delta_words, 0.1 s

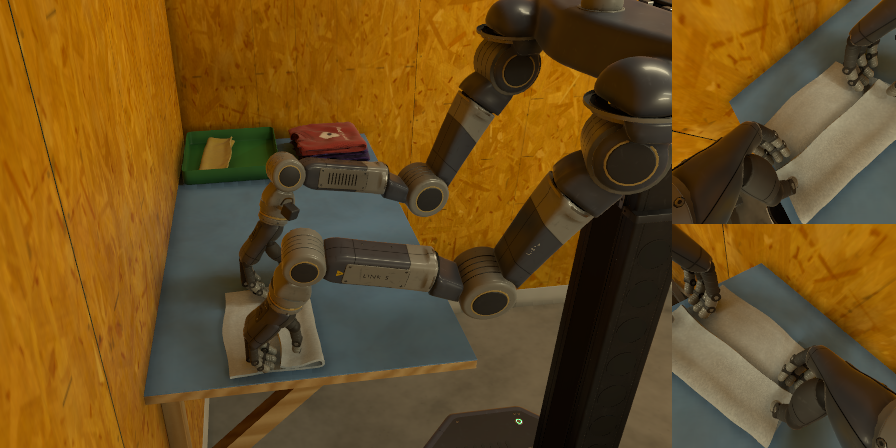R -130 735 1021, 33 94 -5, -90 30 -31, 29, tips 15 25 124, 21 69 125, 4 70 125, -13 70 121, -27 71 109. L -98 735 831, 31 94 15, 95 -30 -4, 30, tips 15 -24 124, 21 -69 125, 4 -69 125, -13 -70 121, -28 -72 110. Base. Camera 1564, 0 50 87, 100 1 0

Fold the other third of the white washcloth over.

R left 10 down 1 near 2 tipnear 1 tipleft 5 close 1t500500500i500500500m500500500r500500500l500500500 L left 8 down 2 near 1 tipnear 1 tipleft 5 open 1t500500500i500500500m500499500r500500500l500500500 B500500500
